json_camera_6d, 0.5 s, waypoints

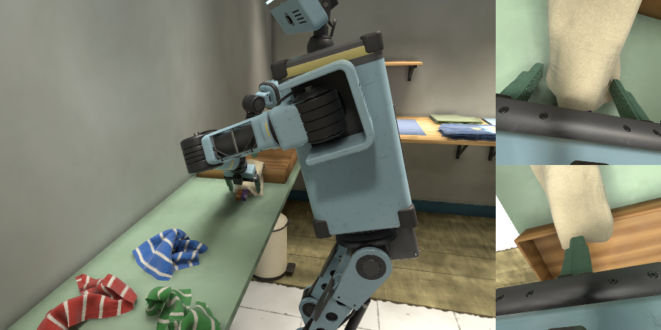R 28 -44 1459, 3 94 33, -96 -7 27, 0. L -13 91 1371, 17 66 73, 96 7 -28, 101. Base. Camera 548, -3 -95 -32
{"right": {"position": [0.028, -0.044, 1.459], "rotation": [-0.281, 0.321, -0.904, -0.959, -0.069, 0.273], "gripper": 0.000}, "left": {"position": [-0.013, 0.091, 1.371], "rotation": [0.238, -0.745, 0.624, 0.957, 0.069, -0.284], "gripper": 0.101}, "base": [0.000, 0.000, 0.000]}

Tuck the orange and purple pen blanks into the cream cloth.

{"right": {"position": [0.028, -0.044, 1.459], "rotation": [-0.281, 0.321, -0.904, -0.959, -0.068, 0.273], "gripper": 0.000}, "left": {"position": [-0.013, 0.091, 1.371], "rotation": [0.238, -0.745, 0.624, 0.957, 0.069, -0.283], "gripper": 0.051}, "base": [0.000, 0.000, 0.000]}
